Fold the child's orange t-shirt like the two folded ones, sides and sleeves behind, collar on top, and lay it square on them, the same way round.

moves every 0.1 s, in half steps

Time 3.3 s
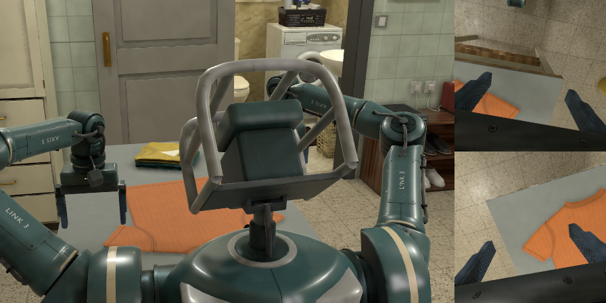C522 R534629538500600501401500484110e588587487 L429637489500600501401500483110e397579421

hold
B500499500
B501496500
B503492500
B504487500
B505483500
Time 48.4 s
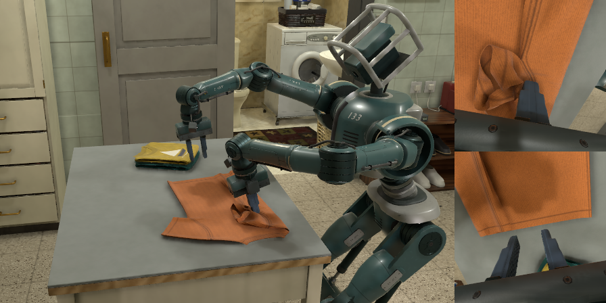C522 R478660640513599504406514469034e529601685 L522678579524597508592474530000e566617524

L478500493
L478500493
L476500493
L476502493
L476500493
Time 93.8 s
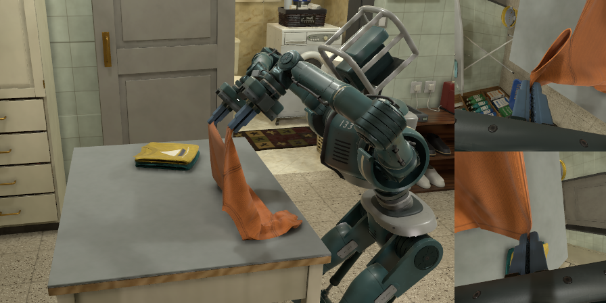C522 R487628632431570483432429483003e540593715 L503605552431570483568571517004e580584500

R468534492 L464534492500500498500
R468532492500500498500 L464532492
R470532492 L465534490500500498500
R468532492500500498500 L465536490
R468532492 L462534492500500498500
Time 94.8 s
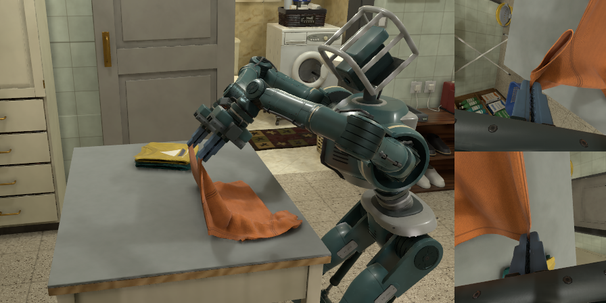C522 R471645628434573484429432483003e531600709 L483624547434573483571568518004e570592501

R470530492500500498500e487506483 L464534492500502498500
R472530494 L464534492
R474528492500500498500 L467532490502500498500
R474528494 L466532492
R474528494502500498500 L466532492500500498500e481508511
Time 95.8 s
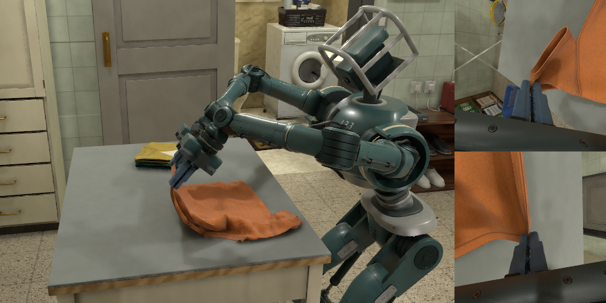C522 R457660625436575484427434482003e524606700 L465641543436575484573566518004e560600505

R476526495 L468530492
R478524495 L468530492502500498500
R480522495500500498500 L470528492
R480520495 L472528494
R482518495 L474526492500500500500
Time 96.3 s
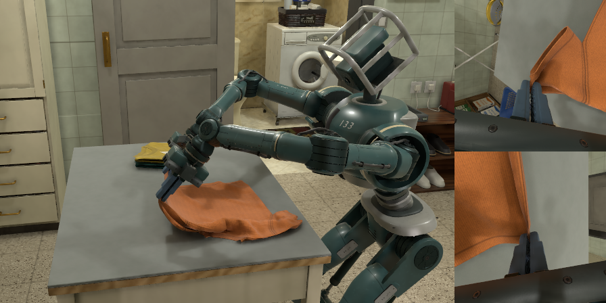C522 R451667623437576485426435482003e521610696 L457649541437576485574565518004e555604508

R482518497500500498500 L474524492
R484514497 L476522495
R486512495 L478522495
R486512495 L480520495
R486512497 L480518497
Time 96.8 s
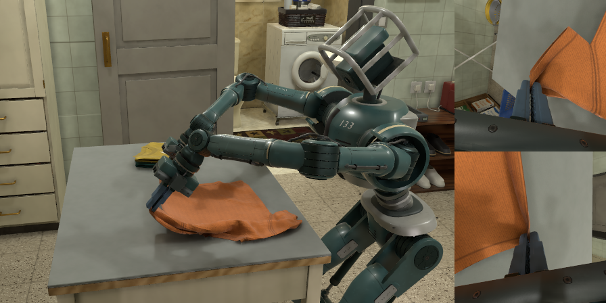C522 R447671623438577485425436482003e520612693 L451655539437576485574564518004e552608511

R488512497 L480516495
R488510497 L482514495
R490508497 L484514497
R490506497 L486514497
L490508497
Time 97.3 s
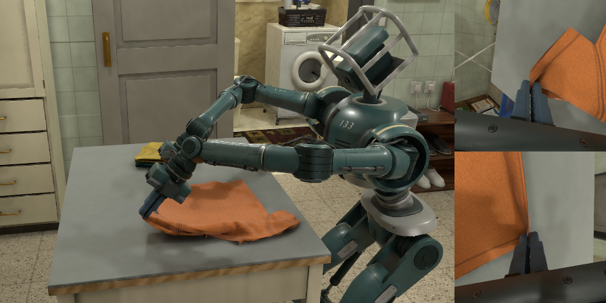C522 R444673622438577485425436482003e519614691 L447659538437576485574564518004e549611514

hold
L500500500
hold
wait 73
R496502502 L494512500
R494506504500500502500 L486524499500500502500
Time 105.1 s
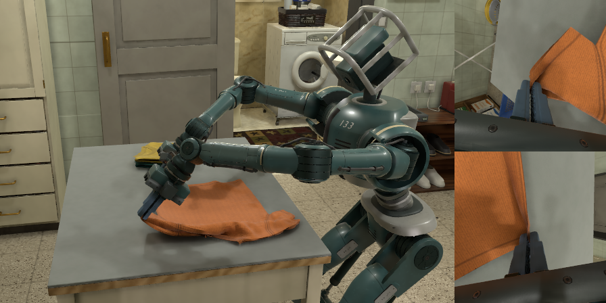C522 R444673622438577485426436482003e518614691 L446660538437576485574565518004e548612515

R492508504 L484532501498500504500
R492506506 L484528501
R490504505 L484526501500500504500
R490506505500500502500 L484524501500500504500
R492506506 L486522503
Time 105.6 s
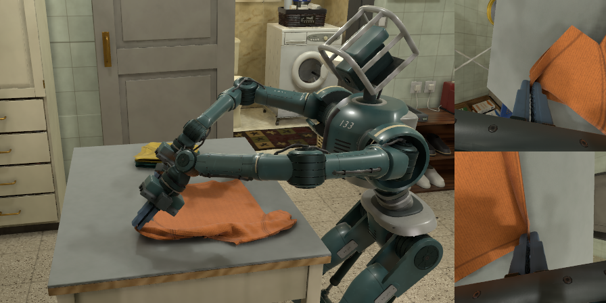C522 R441675623437576485426435482003e518616691 L441667538435574484572567518004e546617517

R492504507 L486520503498500504500
R490502507 L484518503
R488502507498500502500 L484520505500500504500
R488502507 L484518505
R487502509 L484516507
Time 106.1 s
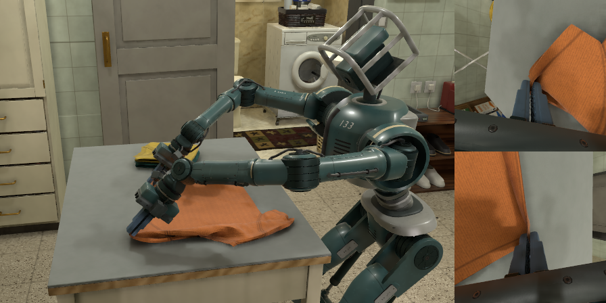C522 R439676625436575484427434482003e518617692 L437672539433572483570569517004e543620521

R487502509 L483514509500500502500
R487504509500500502500 L486512507
R487502509 L486508507498500504500
R487502509 L486508507
R489500509e500494498 L487506509
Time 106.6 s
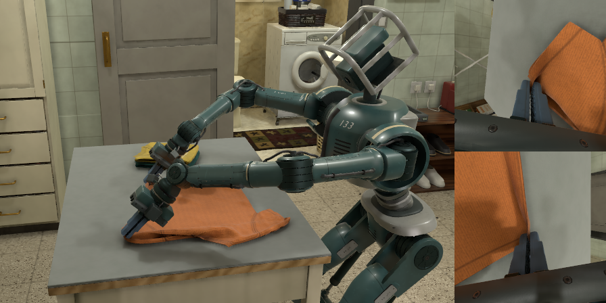C522 R435676627435574484428433482003e518618692 L433675542432571483569571517004e541623526

R489502509 L487504509
R489500509 L487500509
R489500509 L487502511
R489500509 L489502509
R489500511 L489502511
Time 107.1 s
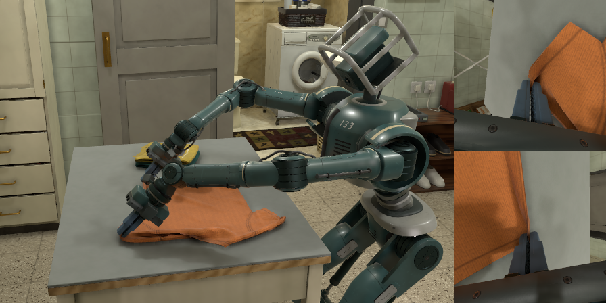C522 R433676630435574484428433482003e518617692 L430676544432571483569570517004e539625531

R489502511 L489500509
R491500511 L489500511
R491500511 L491500509
R491500511 L491500511
R491500511 L491500511
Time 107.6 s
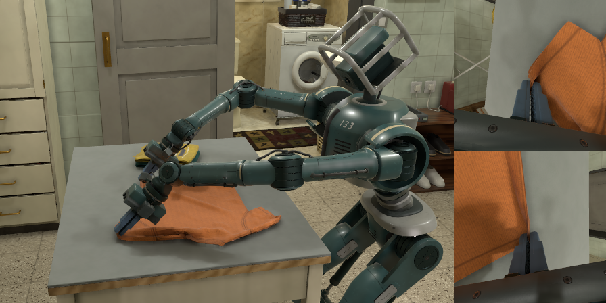C522 R430677633435574484428433482003e518618692 L428676547432571483569570517004e537627536

R491500509 L491500511
R494500506 L496500508
hold
hold
hold
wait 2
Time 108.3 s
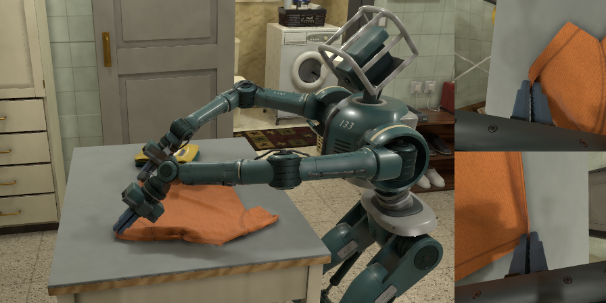C522 R429677634435574484428433482003e518619692 L427676549432571483569571517004e537627539

R504492500 L504484500
R510484501500500502500 L508468500
R512480501 L514458501
R512484501500502502500 L516460501500502500500
R512484501 L516460503
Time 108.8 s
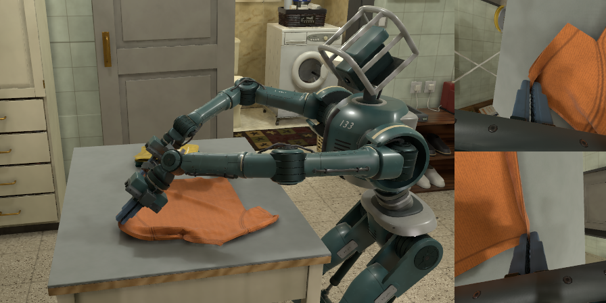C522 R431673634434574484428432483003e519617695 L430668549431571483569571516004e538622534

R514482501 L516462503
R514482501 L518462503
R514482503500502500500 L520464503500502500500
R514482503500502502500 L522462503e513466477
R514480503 L524464503
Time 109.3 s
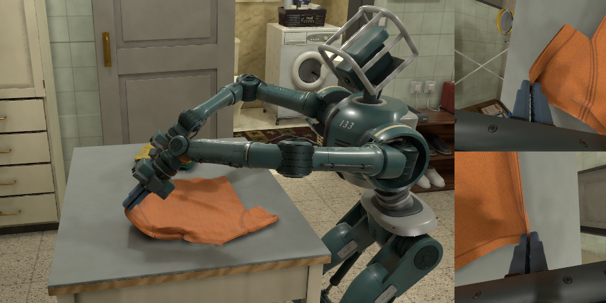C522 R435668635433573485429431484003e521614697 L435658550431570484569571515004e541615528

R516482501 L528464504
R516480501 L530466506
R518480503500500502500 L532462506
R518480503 L534464508
R518482503 L536466506
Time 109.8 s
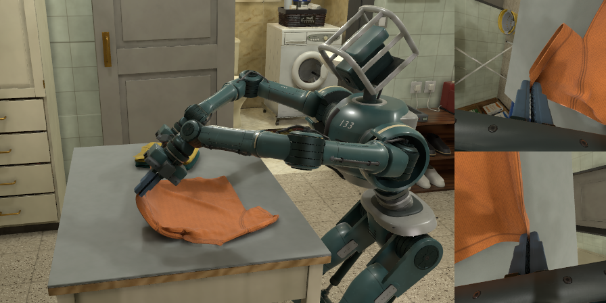C522 R440663635432572485430431484003e523611701 L443648551431570484569571515004e545607522

R518480503500500502500 L536468506
R518484503 L536470506
R520486501 L536470506
R518486503500500502500 L536476506
R518486503 L538478506
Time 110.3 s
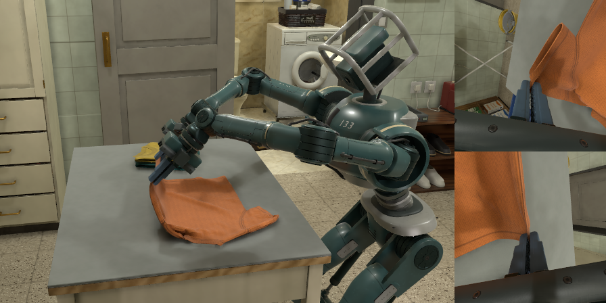C522 R444659636431571485431429484003e525609705 L453641553431570484569571516004e550601517

R520490503 L538482508
R520492503 L536482508
R518492503 L536484508
R518492503 L536484506
R520492503 L536486508
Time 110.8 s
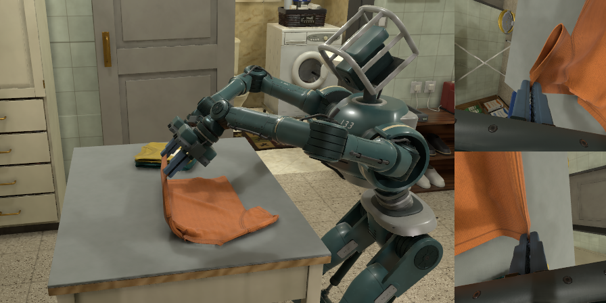C522 R450656637431571484431429484003e527608708 L462637555431570484569571516004e555598512

R520492503e509492511 L538484508
R520494503e509490511 L538486508e519482491
R520494503 L538488506
R520496503 L538490508
R520496505 L540490508
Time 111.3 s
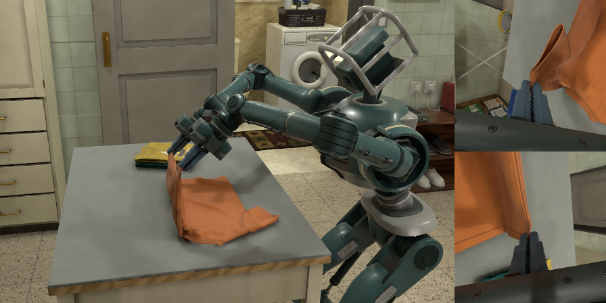C522 R455655638431571484431429484003e530606710 L472633557431570484569571516004e560594509

R522496505 L540492508500500498500
R522496503 L540492508
R520498503 L540494508
R518500503 L538498508
R512500503 L524500505
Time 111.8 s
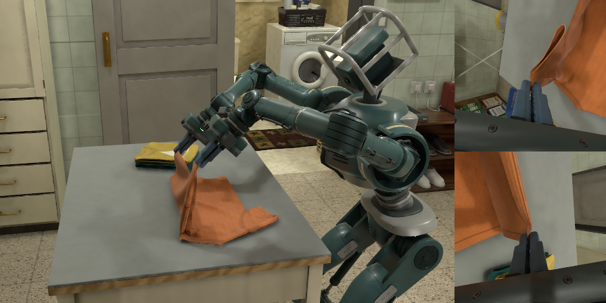C522 R460654639431571484431429484003e532606713 L482632559431571484569571516004e564592506

hold
hold
hold
hold
R500500500
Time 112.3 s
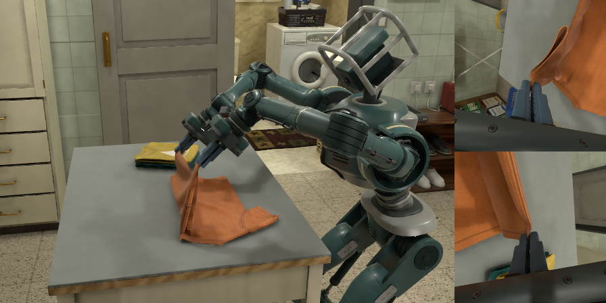C522 R460654639431571485431429484003e532606714 L482632559431571484569570516004e564592506

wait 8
R504494500 L504494500
R508488500 L510488501
R514480503 L516480501
R516476503 L518478501
R518472503 L520476501
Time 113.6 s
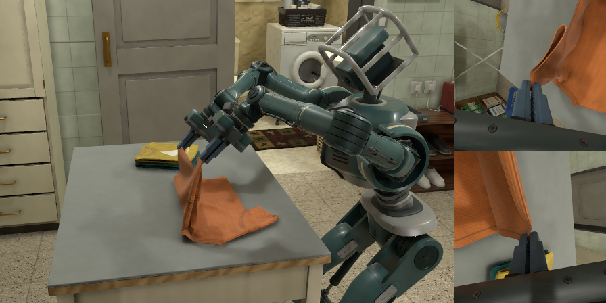C522 R463651639431571484431429484003e533605715 L485628560431571484569571516004e565591506

R518472501 L520474501
R520472501 L522472501
R518472503 L522472501
R518472503e512484507 L520474503e516482501
R516474501 L518478503
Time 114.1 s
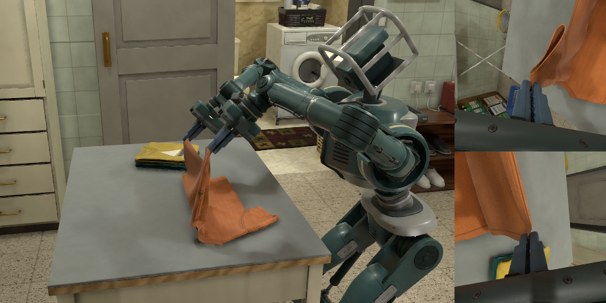C522 R468643640431571484431429484003e536602717 L491621560431571484569571516004e569587505

R514480501 L516480503
R510486501 L512486501
R506492500 L506492500
R502496500
hold
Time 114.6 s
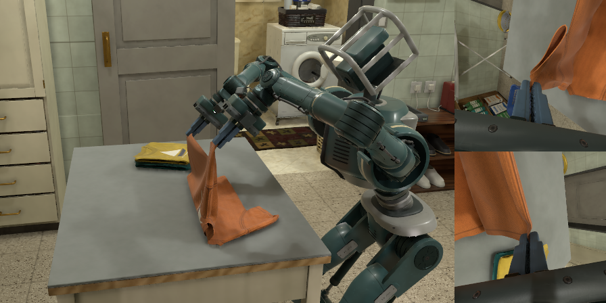C522 R470640640431571484431429484003e537601717 L493618560431571484569570516004e571586505

hold
hold
hold
hold
hold
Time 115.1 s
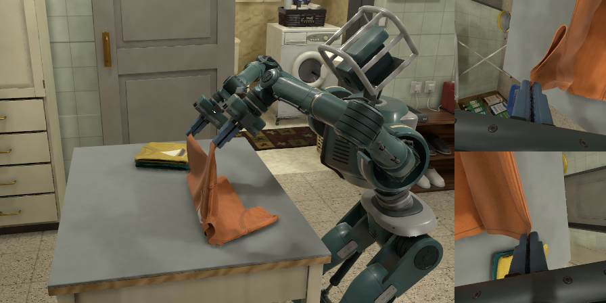C522 R470640640431571484431429484003e537601717 L493618560431571484569570516004e571586505

hold
hold
hold
hold
hold
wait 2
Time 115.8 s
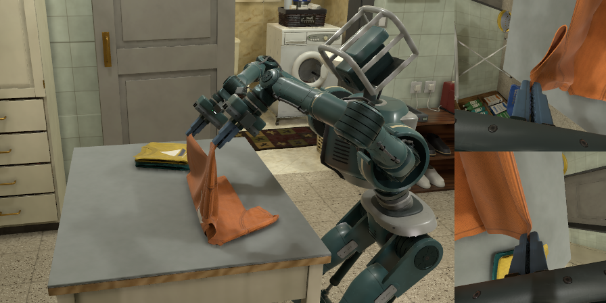C522 R470640640431571484431429484003e537601717 L493618560431571484569570516004e571586505

R490508495 L488506493
R481518489 L475514486
R477524485 L467520482
R477522487 L467520484
R479520487 L469520484
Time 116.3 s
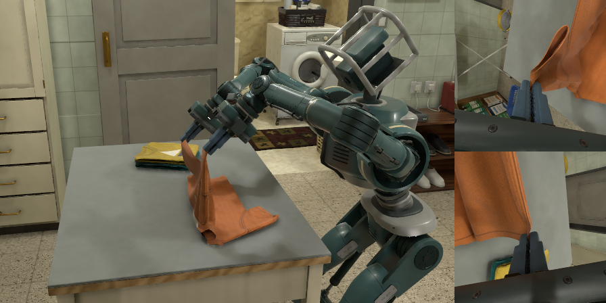C522 R465644637431571485431429484003e534602714 L487622557431571484569570516004e569588504

R477520489 L469522486
R477522489 L467522486
R477522489 L467520488
R477522491 L467522488
R477520491 L467522488
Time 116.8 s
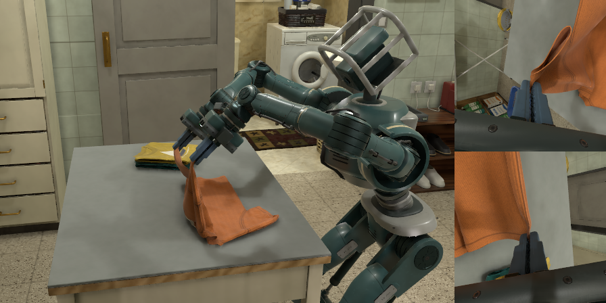C522 R459650634431571485431429484003e530604710 L478628553431571484569570516004e565592505

R476522493 L467524488
R474522494 L467524488
R474524494e489504485 L467526488
R474524494 L465524488
R474524492 L465526490
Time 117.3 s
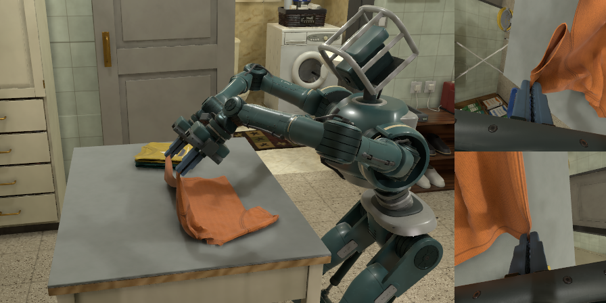C522 R452656632431571485431429484003e527606706 L469634550431571484569570516004e561596506

R472524492 L465528490
R472522492 L465528490
R474522494 L465526490
R476522497 L466526492
R476522495 L466526492e485510513
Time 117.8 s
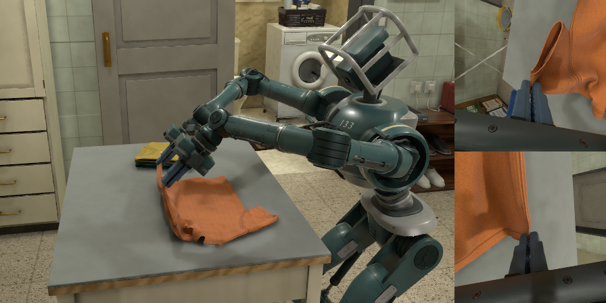C522 R445662631431571485431430484003e524609701 L460642548432571484569570516004e556601509

R476520495 L468526492
R478518497 L468524494
R480516497 L470522494
R482514499 L470522496
R482514499 L472522496
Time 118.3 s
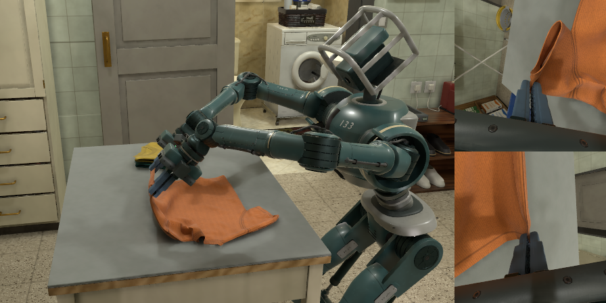C522 R440667630431571485431429484003e521612698 L451648546432571484569570516004e552604513

R482514501 L472522498
R482514501 L474522500
R484512503 L474522500
R486512505 L474520502
R486510505 L476520503
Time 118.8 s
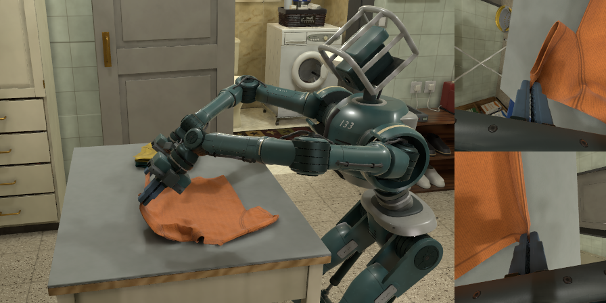C522 R435670631431571485431430484003e520615696 L444654546432571484569570516004e548608517

R486510505 L478518505500500502500
R488508505 L478518503
R492506506
hold
L500500500
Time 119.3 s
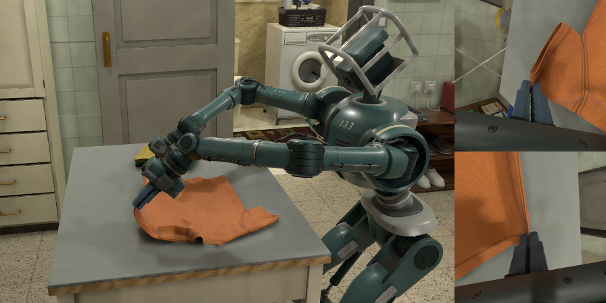C522 R433672632431571485431430484003e520616695 L441657547431571484569571516004e545611520

R500498500 L500500500
hold
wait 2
R496502498 L486512497500500502500
R494506498 L474524494500500504500
R492508498 L470530492500500504500
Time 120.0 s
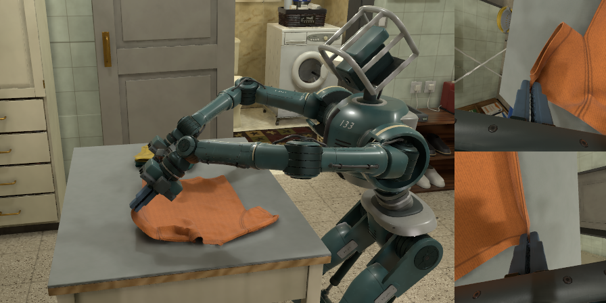C522 R432672631431571485431429484003e519616694 L438659547430570484568572515004e544613522

R492506500 L470526492498500504500
R492506498 L472524492498500504500
R492506498 L474522494500500506500
R492506498 L474520494500500506500
R492504498 L476518495498500506500
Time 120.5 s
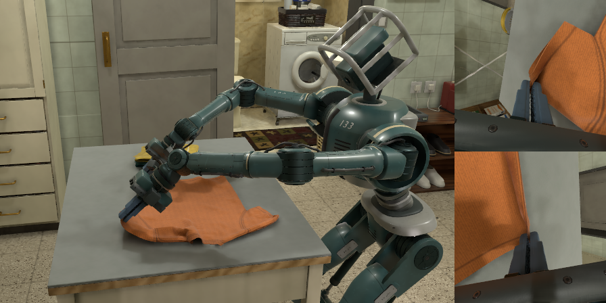C522 R430673631431571485431429484003e519618693 L431665545427567483565574515004e541619527

R490506499 L478518495
R490504499498500500500 L480516497500500504500
R492504498 L480516497500500506500
R490504497 L482514499500500506500
R490504497 L484514499498500506500
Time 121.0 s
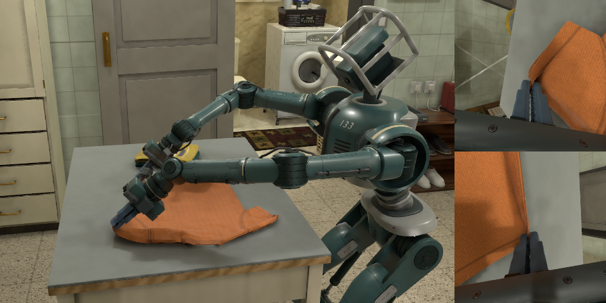C522 R428675631431571484431429484003e518619691 L426670544425564483562577514004e539624532

R490504497 L482510499498500506500
R492502498 L484508499
R492502498 L484508499500500504500
R490502499 L486504499500500506500
R490502499 L486504499
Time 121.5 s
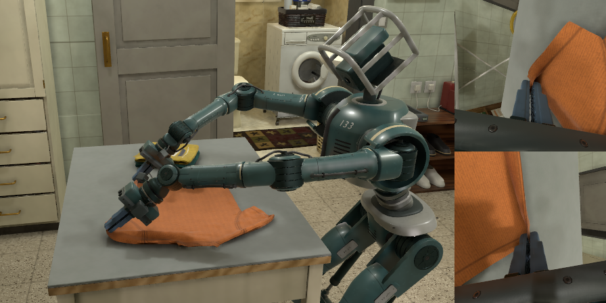C522 R426676630431571484431430484003e517620689 L422672544422560482559580513004e537627537

R492502500 L488504501500500504500
R492500502 L488504503
R492500502 L488500503498500504500
R492500502 L490500503
L494500502
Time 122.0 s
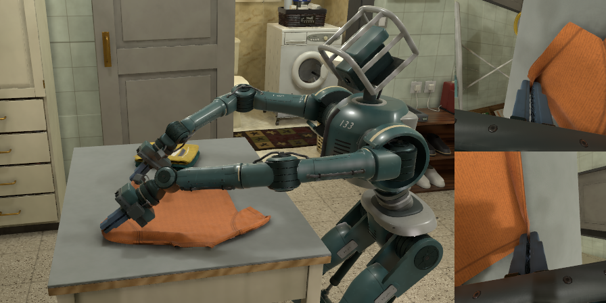C522 R423676630431571484431429484003e517621687 L419672544420558482556582512004e536630542

hold
hold
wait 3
R500498500 L500492500
R500494500 L500482500
R500492500 L502474500
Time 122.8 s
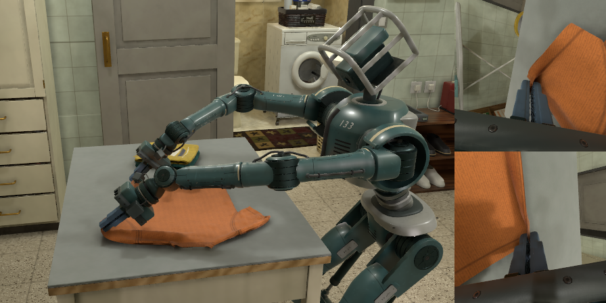C522 R423676630431571484431429484003e517621687 L419671545420558482556582512004e536629542

R500492500500500502500e502486500 L504474500
R502492500e502488502 L506472500500500498500
R504490500 L510472503
R504490502 L514470503
R504490502 L516468503500500498500
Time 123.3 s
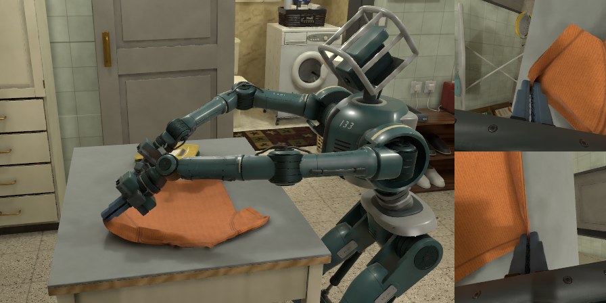C522 R424673631431570484431429484003e517619688 L421663545421558482557581512004e537624537

R506490500 L520468505
R508490502 L524468507502500498500
R510488503500500502500 L530468506
R512490503 L536468508500500498500
R512492503 L539470510500500498500
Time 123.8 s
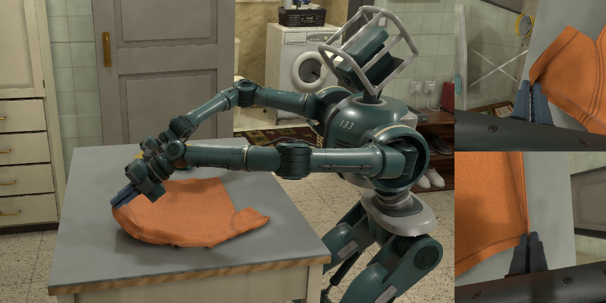C522 R426670631430570484432428484003e518617690 L428655547422560482558580513004e541616529

R514492503 L543474511500500498500
R514492503 L547478511
R516492503 L551480511500500496500e524468467
R518494505 L555482511e524466469
R520496503500500502500 L559486514
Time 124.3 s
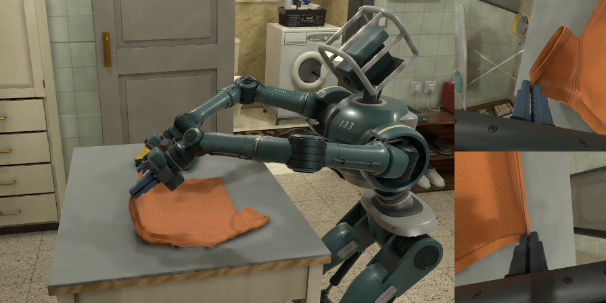C522 R430668632430570484432428484003e519615694 L440649550423561482560579513004e547607520

R520496503 L561492514500500498500
R520498503 L561498514502500496500
R520498505 L561502516
R520500505 L563506516500500496500
R518502505 L561510514
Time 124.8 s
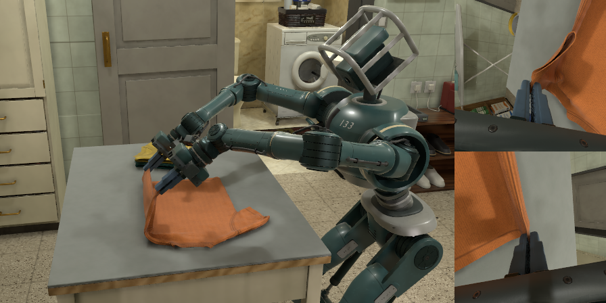C522 R435668633429569484433427484003e521614698 L457648553424563483561578514004e553603512

R518506503 L559516514
R518506503500500502500 L557520514500500498500e515494485
R518506503 L553524511500500496500e513494489
R516508503 L549526511
R514510503 L545530511
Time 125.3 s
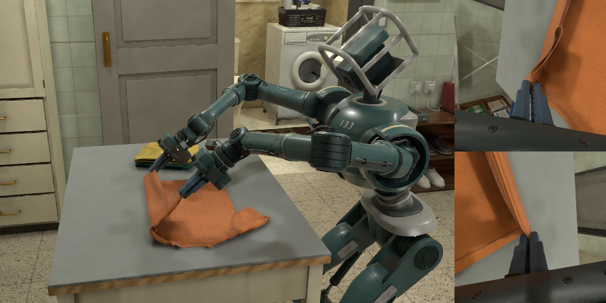C522 R440669634429568484434427485003e523614701 L471653557425564483562577514004e557602507

R514510503 L541532511500500498500
R512510503 L536534508500498496500
R510510503 L532536506
R508512502500500502500 L528534506502500498500
R508510502 L522534505
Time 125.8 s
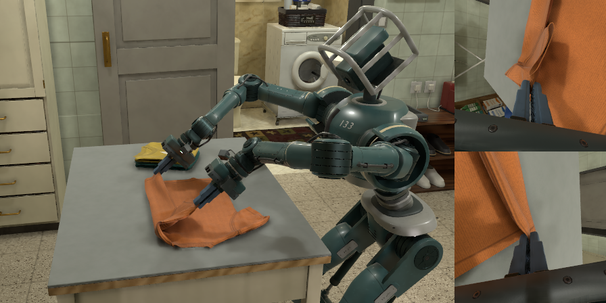C522 R443672634428568484434426484003e523615703 L481662559426565483564576515004e558606505

R506510500 L518534505500500498500
R504508500 L514532505
R504510500 L512530503500500498500
R502510502 L510530501
R502508500 L506528500500500498500
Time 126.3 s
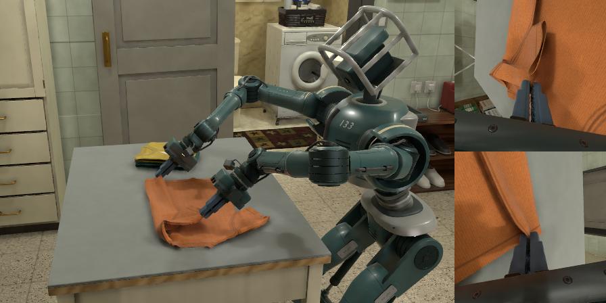C522 R444674635428567484434426485003e523617704 L484670560427566483565575515004e556610505

R502508500 L504524502e494506506
R502506500498500502500 L500520502e496504502
R500504500 L500512500e498502502
R498500500500500500500
hold
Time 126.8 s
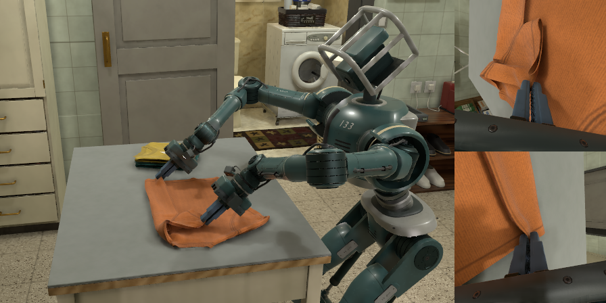C522 R444676635428567483435426485003e523618704 L485675560427567483565575515004e555611506

R500500500
hold
L500500500
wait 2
L502502500500502500500
L504502500500502500514
